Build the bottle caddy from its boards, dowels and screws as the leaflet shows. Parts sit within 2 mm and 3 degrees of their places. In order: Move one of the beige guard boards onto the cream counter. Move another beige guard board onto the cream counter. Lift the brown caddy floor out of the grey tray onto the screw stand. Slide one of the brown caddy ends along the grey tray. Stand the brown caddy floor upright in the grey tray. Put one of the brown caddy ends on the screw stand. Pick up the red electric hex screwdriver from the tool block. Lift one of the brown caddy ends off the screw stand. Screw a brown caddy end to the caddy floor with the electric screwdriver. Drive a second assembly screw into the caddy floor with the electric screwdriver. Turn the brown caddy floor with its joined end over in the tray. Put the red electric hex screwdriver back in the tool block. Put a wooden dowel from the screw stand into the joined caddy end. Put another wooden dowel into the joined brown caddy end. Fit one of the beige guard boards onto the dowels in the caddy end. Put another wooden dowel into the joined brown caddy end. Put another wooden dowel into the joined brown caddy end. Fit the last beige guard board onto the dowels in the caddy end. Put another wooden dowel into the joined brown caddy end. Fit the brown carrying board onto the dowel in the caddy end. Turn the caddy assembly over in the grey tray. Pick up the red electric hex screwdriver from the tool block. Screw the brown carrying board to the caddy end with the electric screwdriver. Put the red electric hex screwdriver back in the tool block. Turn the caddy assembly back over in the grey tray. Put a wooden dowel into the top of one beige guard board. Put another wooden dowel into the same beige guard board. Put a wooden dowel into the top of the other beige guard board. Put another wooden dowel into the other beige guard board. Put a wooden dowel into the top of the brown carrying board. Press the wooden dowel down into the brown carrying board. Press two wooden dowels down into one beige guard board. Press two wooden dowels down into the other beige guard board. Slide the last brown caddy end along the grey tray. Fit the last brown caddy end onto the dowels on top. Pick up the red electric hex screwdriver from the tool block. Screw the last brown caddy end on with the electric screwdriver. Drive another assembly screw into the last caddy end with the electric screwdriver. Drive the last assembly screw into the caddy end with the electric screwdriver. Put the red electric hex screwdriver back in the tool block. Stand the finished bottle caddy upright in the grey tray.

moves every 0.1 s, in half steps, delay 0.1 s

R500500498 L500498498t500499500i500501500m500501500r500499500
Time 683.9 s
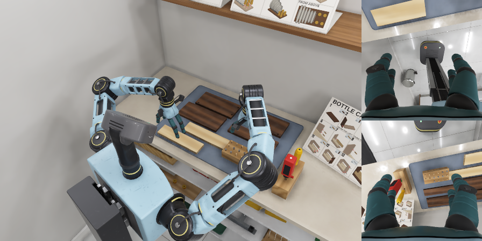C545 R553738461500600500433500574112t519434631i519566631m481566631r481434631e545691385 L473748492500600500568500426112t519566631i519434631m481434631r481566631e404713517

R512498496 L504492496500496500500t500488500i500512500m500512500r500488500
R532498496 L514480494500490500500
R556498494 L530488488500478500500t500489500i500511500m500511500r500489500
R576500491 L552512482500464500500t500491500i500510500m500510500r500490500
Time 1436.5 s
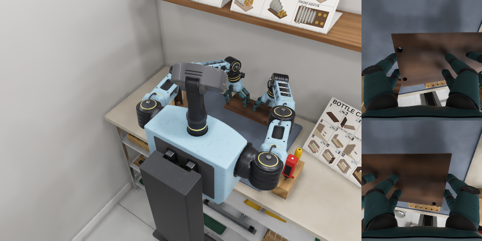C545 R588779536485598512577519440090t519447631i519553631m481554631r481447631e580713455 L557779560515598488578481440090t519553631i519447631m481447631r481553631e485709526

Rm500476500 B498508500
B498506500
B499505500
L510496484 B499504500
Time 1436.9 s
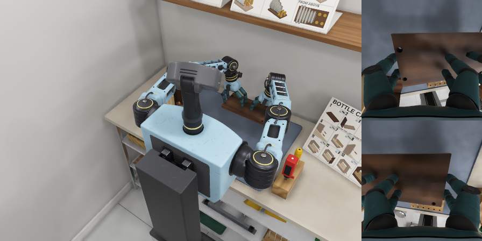C545 R585779537485598511577519439089t519447631i519552631m481553631r481447631e577713456 L554779561515598488578481440090t519553631i519447631m481447631r481553631e481709527

Ri500481501
hold
Li500522502 B500501500
B500503500
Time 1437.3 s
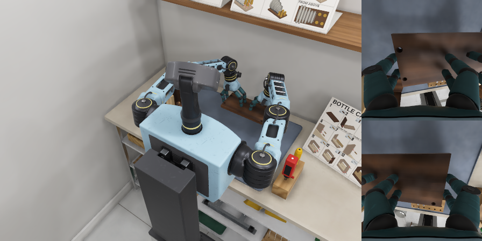C545 R585779537485598511577519439089t519447631i519552631m481553631r481447631e576713456 L553779562515598488578481440090t519553631i519447631m481447631r481553631e480709527

Rm500477501 B499504499
Ri500482502 B499505499
B498506500
B498508500
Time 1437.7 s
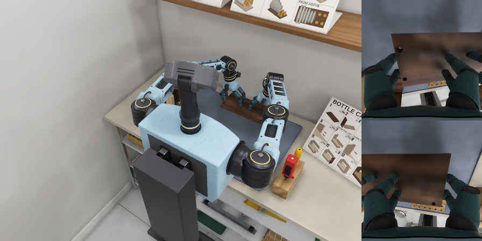C545 R583779538485598511577519439089t519447631i519552631m481553631r481447631e575713457 L552779562515598488577481440090t519553631i519447631m481447631r481553631e479709528

Rm500477501 B498509500
Ri500482501 Li500523501 B498509499
B498510499
B498510500
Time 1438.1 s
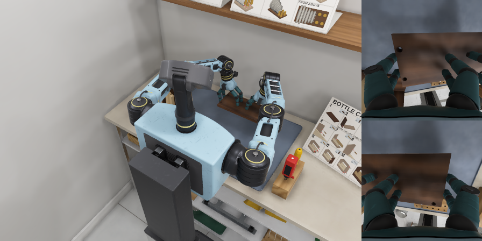C545 R580779539485598512577519439090t519447631i519553631m481553631r481447631e571713458 L548779564515598488577481440090t519553631i519447631m481447631r481553631e476709530

B497510500
B497510500
Li500523500 B498510499
Rm500477501 B498509499
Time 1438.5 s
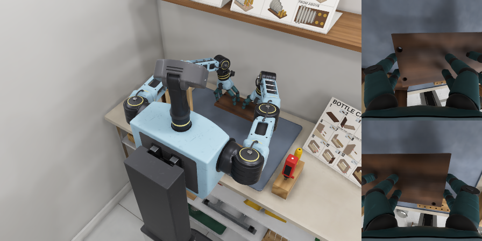C545 R576779541485598512577519439090t519447631i519553631m481553631r481447631e567713460 L544779565515598488577481440090t519553631i519447631m481447631r481553631e472709531

B498508499
B499506500
Ri500483501 B499505500
B499504500
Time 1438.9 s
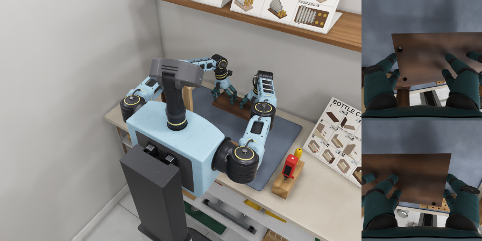C545 R573779542485598512577519439090t519447631i519553631m481553631r481447631e564713461 L541779567515598488577481440090t519553631i519447631m481447631r481553631e469709533

hold
B500501500
B500501500
B499502500
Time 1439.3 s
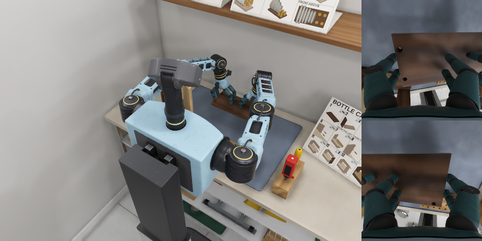C545 R572779543485598512577519439090t519447631i519553631m481553631r481447631e563713462 L541779567515598488577481440090t519553631i519447631m481447631r481553631e468709533

B499504500
B499506500
B498507499
Lm500519501 B498508499
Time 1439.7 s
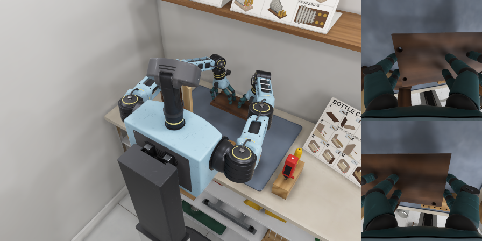C545 R571779543485598512577519439090t519447631i519553631m481553631r481447631e562713462 L539779568515598488577481440090t519553631i519447631m481447631r481553631e466709534

B498509500
B498509500
B498509499
B498510499
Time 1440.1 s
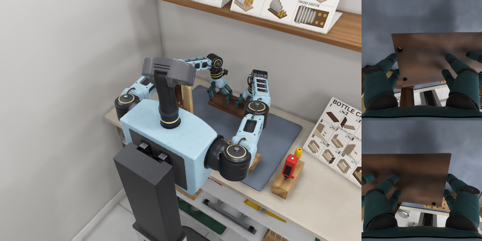C545 R567779545485598512577519439090t519447631i519553631m481553631r481447631e558713464 L536779569515598488577481439090t519553631i519447631m481447631r481553631e463709536

B497510500
B497510500
B498509500
B498508499
